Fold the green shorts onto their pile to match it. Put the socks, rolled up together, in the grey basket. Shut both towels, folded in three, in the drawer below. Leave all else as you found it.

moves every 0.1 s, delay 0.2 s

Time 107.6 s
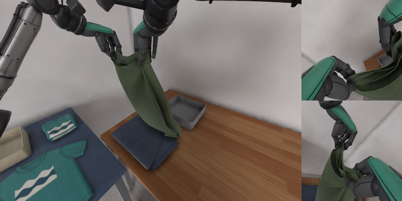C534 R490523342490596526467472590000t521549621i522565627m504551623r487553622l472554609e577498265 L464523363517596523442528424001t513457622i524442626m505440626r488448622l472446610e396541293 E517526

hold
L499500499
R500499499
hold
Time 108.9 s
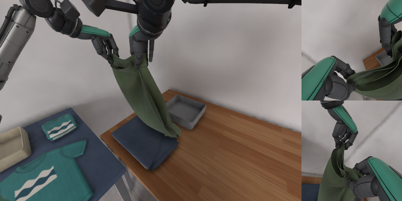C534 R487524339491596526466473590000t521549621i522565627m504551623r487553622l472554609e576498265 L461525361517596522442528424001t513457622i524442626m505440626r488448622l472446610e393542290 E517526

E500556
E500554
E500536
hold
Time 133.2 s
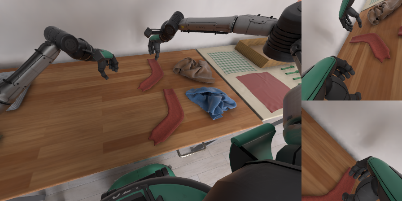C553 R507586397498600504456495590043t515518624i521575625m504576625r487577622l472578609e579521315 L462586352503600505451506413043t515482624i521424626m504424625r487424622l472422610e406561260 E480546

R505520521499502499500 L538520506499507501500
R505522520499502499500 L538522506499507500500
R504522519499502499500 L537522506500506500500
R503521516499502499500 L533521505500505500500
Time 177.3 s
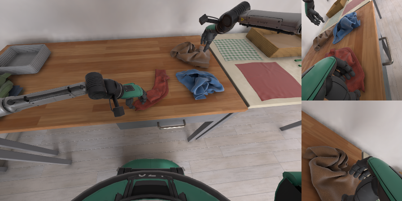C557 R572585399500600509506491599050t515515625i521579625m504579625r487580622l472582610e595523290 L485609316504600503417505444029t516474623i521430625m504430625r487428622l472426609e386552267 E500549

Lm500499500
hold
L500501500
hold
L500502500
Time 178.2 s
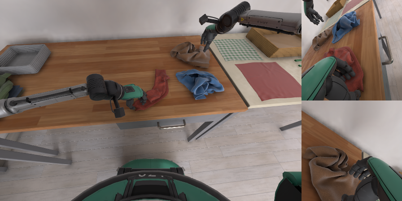C557 R572585399500600509506491599050t515515625i521579625m504579625r487580622l472582610e595523290 L485610316504600503417505444034t515477625i521429626m504429625r487428622l472426609e386552267 E500549

L500502500
L500502500
L500502499
hold
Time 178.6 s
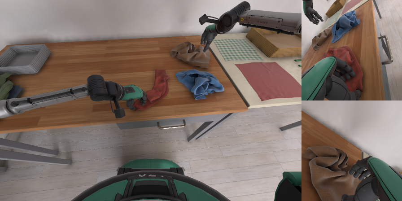C557 R572585399500600509506491599050t515515625i521579625m504579625r487580622l472582610e595523290 L485611316504600503417505444034t515477625i521429626m504429625r487428622l472426609e387553267 E500549

hold
L500501500
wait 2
L500501500500499501500
L500502500t500498500i500503500m500502500r500502500l500502500
L500502500500500500500t500495499i500504499m500501500r500507500l500507500
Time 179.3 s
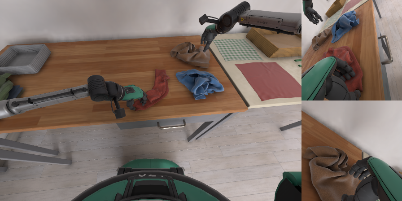C557 R572585399500600509506491599050t515515625i521579625m504579625r487580622l472582610e595523290 L486611316504600503417505444034t515477625i521429626m504429625r487428622l472426609e387553267 E500549

L500502500501500498500t501491498i500506498m500502499
L501501501t501485497i500508498m500503499r500505500
L501501501501500498500
L501500501502500497500t501490497i500505499m500503499r500501500l500501500
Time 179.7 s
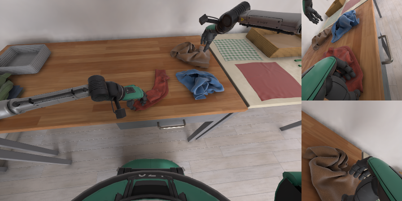C557 R572585399500600509506491599050t515515625i521579625m504579625r487580622l472582610e595523291 L486611316504600503417505444029t515475624i521432625m504430625r487434622l472432609e387553267 E500549

L501500501502500497500t501492498i500505499m500504500r500502500l500503500
L501501500502500498500t501494498r500503500
L501501501502500498500t500496499i500504500m500503500
L501502501501500498500t500496500i500503500m500503500r500503500l501503500
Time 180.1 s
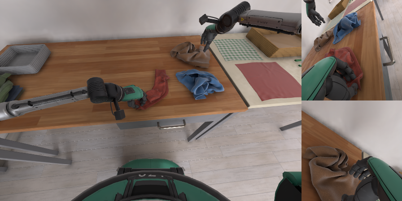C557 R572585399500600509506491599050t515515625i521579625m504579625r487580622l472582610e595523290 L486612316508600505418509444009t516461621i521440623m504434624r487436622l472434609e386554265 E500549

L501502501501500498500t500497500i500503500r500503500
L501502501502500498500t500496499i500503499m500502500r500503500l500503500
L501503501502500498500t500495499i500505499m500503500r500503500l500503500
L501502500501500498500
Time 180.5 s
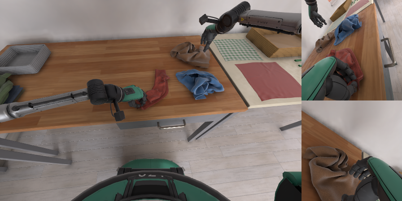C557 R572585399500600509506491599050t515515625i521579625m504579625r487580622l472582610e595523290 L487612317511599508418513444002t516457621i521443624m504438624r487440622l473438609e386554265 E500549

L501502501501500498500r500502500l500502500
Lt500494498i499506499m500502500r500502500l500502500
L500502500i499507498r500502500l500502500
Lt500493498m500502500
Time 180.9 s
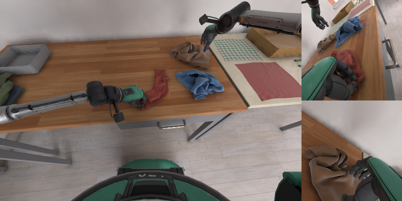C557 R572585399500600509506491599050t515515625i521579625m504579625r487580622l472582610e595523291 L488612317514598510418518445000t516457621i521443624m504441624r487443622l472441609e385555264 E500549

Lm500502499r500502500l500502500
Lt501492497i500508497
Lm500502499
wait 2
L501498500499500501500
L502496501498500503500
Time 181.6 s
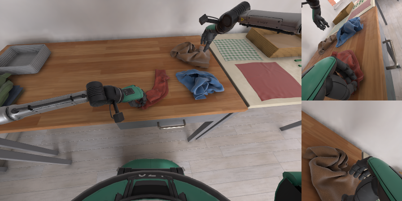C557 R572585399500600509506491599050t515515625i521579625m504579625r487580622l472582610e595523290 L488612317515598510419518445000t516456621i521443625m504443623r487446622l472444609e385555264 E500549

L504492503496500505500
L505489504495500507500
L507487504494500508500r500501500
L508487504493499509500
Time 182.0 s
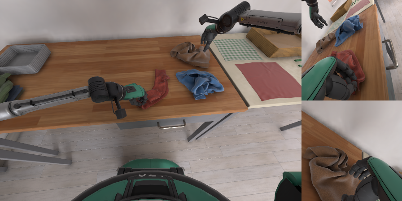C557 R572585399500600509506491599050t515515625i521579625m504579625r487580622l472582610e595523290 L489610318509599506418511444000t516456622i522443625m504443623r487446622l472444609e387554266 E500549

L508488505493499510500
L509490506493500511500
L509491506492500512500
L510492505492500512500
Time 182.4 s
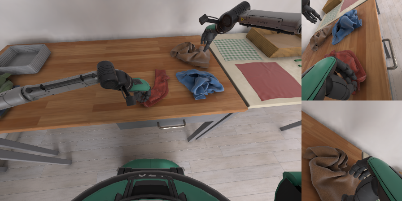C557 R572585399500600509506491599050t515515625i521579625m504579625r487580622l472582610e595523290 L492604320493600495418492444000t516456622i522443625m504444623r487447622l472444609e396552278 E500549

L510493506492500511500
L510495506492500511500
L510496506492500512500
L510497506493500512500i499508498
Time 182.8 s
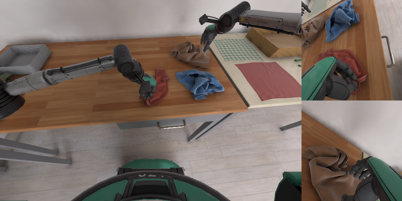C557 R572585399500600509506491599050t515515625i521579625m504579625r487580622l472582610e595523290 L495602322477596483421471446000t516456622i522443625m504444623r487447622l472444609e407550288 E500549

L510499506493500511500
L510500507493500511500t501492497m500501500l500501500
L510502507492500511500t501491497i499508497
L511503507492500511500
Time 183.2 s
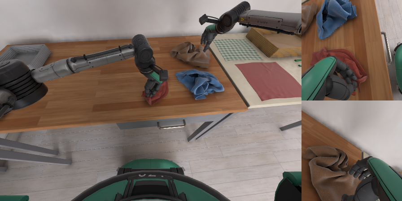C557 R572585399500600509506491599050t515515625i521579625m504579625r487580622l472582610e595523290 L498601325461588473428452450000t516457622i521444625m504444623r487447622l472444609e421548295 E500549

L511504507493500511500m500502500r500501500l500501500
L510505506493500511500i499509497
L509506505494500510500t501490496
L509506505495500509500l500501500
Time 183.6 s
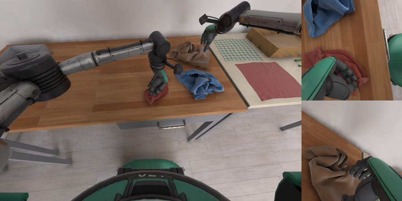C557 R572585399500600509506491599050t515515625i521579625m504579625r487580622l472582610e595523290 L502603327447576463437435457000t515456622i521443625m504445624r487447622l472445609e437547299 E500549

L507504504496501507500r500501500
L504503503497501505500
L502502502499500502500
hold
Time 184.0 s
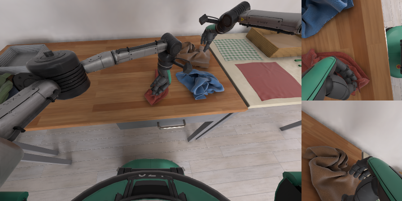C557 R572585399500600509506491599050t515515625i521579625m504579625r487580622l472582610e595523290 L505604329439567458444426463000t515456622i520444625m504445624r487448622l472446609e448546300 E500549

hold
hold
hold
L501500501
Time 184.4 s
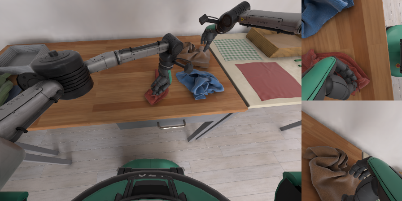C557 R572585399500600509506491599050t515515625i521579625m504579625r487580622l472582610e595523290 L505605329439567458445426462000t515456622i520444625m504445624r487449622l472446609e449546300 E500549

L502501501
L503501501
L503501502t501494498i500507498r500498500l500498500
L502500502t500503501i500501499m500497501r500494500l500494500
L501499501t500512502i501494500m500493501r501493499l500489500
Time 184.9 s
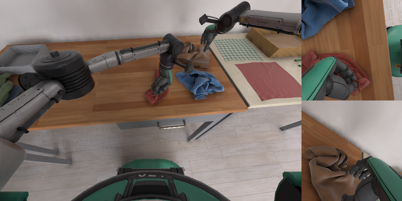C557 R572585399500600509506491599050t515515625i521579625m504579625r487580622l472582610e595523290 L506605330439567458445426462000t515457622i520444625m504445624r487448622l472446609e450546300 E500549

L501498500t500509502i500497500m500496501r500493500l500494500
Lt500513502i500491501m500493501r500491500l500492500
Lt500507500r500492500
L500499500t500505500r500495500
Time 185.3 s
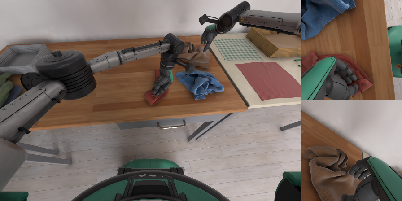C557 R572585399500600509506491599050t515515625i521579625m504579625r487580622l472582610e595523290 L507605330439567458445426462010t515465624i521440625m504440625r488442621l472437609e451546300 E500549

Li500499500m500498500
hold
hold
hold
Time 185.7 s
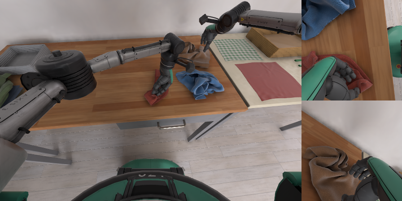C557 R572585399500600509506491599050t515515625i521579625m504579625r487580622l472582610e595523290 L507605330439567458445426462022t515472624i521434626m504435625r488434621l472433609e451546300 E500549

hold
hold
hold
hold
